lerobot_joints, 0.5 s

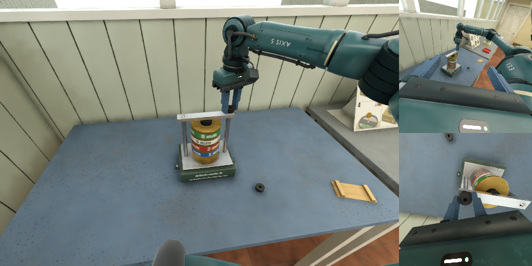R joints 104 27 -99 69 -78 93 -162, 566 -171 257, 0 -1 -100, -40 92 0, 29. L joints 18 54 60 134 -48 87 1, 239 271 491, 50 -85 -16, -86 -50 -3, 110. Torso joints 460. Base. Head -8 40. Camera 113 -12 547, 76 -11 -64, -14 -99 0
{"right_j1.pos": 103.6, "right_j2.pos": 27.0, "right_j3.pos": -98.6, "right_j4.pos": 68.8, "right_j5.pos": -78.0, "right_j6.pos": 92.6, "right_j7.pos": -162.2, "right_grip.pos": 27, "left_j1.pos": 17.9, "left_j2.pos": 54.0, "left_j3.pos": 60.1, "left_j4.pos": 134.5, "left_j5.pos": -48.0, "left_j6.pos": 87.4, "left_j7.pos": 1.0, "left_grip.pos": 100, "t1.pos": 459.7, "forward.pos": 0.0, "left.pos": 0.0, "turn_left.pos": 0.0, "pan.pos": -7.9, "tilt.pos": 40.1}

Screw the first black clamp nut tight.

{"right_j1.pos": 104.0, "right_j2.pos": 27.0, "right_j3.pos": -99.3, "right_j4.pos": 69.0, "right_j5.pos": -77.6, "right_j6.pos": 92.1, "right_j7.pos": -138.8, "right_grip.pos": 14, "left_j1.pos": 17.9, "left_j2.pos": 54.0, "left_j3.pos": 60.1, "left_j4.pos": 134.4, "left_j5.pos": -48.0, "left_j6.pos": 87.4, "left_j7.pos": 1.0, "left_grip.pos": 100, "t1.pos": 459.7, "forward.pos": 0.1, "left.pos": -0.1, "turn_left.pos": 0.0, "pan.pos": -7.9, "tilt.pos": 40.1}
